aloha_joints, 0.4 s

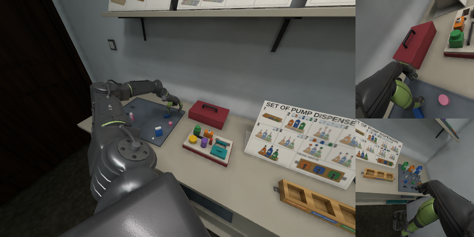R joints 120 72 -58 113 -82 115 -137, 333 -334 464, -1 0 -100, 100 0 -1, 96, tips 15 -12 123, 21 106 124, 4 106 125, -13 107 122, -28 104 102. L joints 58 92 -76 69 127 -46 -51, 397 638 94, 0 0 -100, -98 19 0, 51, tips 15 -14 124, 24 -80 125, 6 -80 125, -10 -40 66, -22 -39 59. Torso joints 461. Base. Head 58 40. Camera 66 73 589, 41 64 -65, 85 -53 0
[1.004, 1.611, -1.322, 1.198, 2.225, -0.800, -0.892, 0.54, 0.015, -0.014, 0.124, 0.024, -0.080, 0.125, 0.006, -0.080, 0.125, -0.010, -0.040, 0.066, -0.022, -0.039, 0.059, 2.088, 1.250, -1.006, 1.971, -1.423, 2.000, -2.399, 1.00, 0.015, -0.012, 0.123, 0.021, 0.106, 0.124, 0.004, 0.106, 0.125, -0.013, 0.107, 0.122, -0.028, 0.104, 0.102, 0.461, 0.000, 0.000, 0.000, 1.007, 0.706]

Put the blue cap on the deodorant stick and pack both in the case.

[0.920, 1.564, -1.402, 0.967, 2.427, -0.713, -0.980, 0.54, 0.015, -0.014, 0.124, 0.024, -0.080, 0.125, 0.006, -0.081, 0.125, -0.010, -0.040, 0.066, -0.021, -0.039, 0.059, 2.088, 1.250, -1.006, 1.971, -1.424, 2.000, -2.400, 1.00, 0.015, -0.012, 0.123, 0.021, 0.106, 0.124, 0.004, 0.106, 0.125, -0.013, 0.107, 0.122, -0.028, 0.104, 0.102, 0.461, 0.000, 0.000, 0.000, 1.007, 0.706]
